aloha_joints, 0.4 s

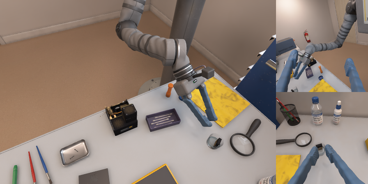R joints 19 24 -18 102 -163 68 -31, 659 -177 115, 71 38 -59, 52 -85 9, 18. L joints 33 46 -24 102 -71 94 -121, 446 133 357, -22 -97 -7, -87 23 -43, 124. Camera 863 -466 585, -60 13 -79, 18 98 3
[0.570, 0.800, -0.415, 1.777, -1.244, 1.632, -2.106, 1.00, 0.335, 0.415, -0.312, 1.772, -2.850, 1.180, -0.538, 0.15]

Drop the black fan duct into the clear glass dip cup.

[0.570, 0.800, -0.415, 1.777, -1.244, 1.632, -2.105, 1.00, 0.309, 0.490, -0.302, 1.888, -2.854, 1.281, -0.503, 0.15]
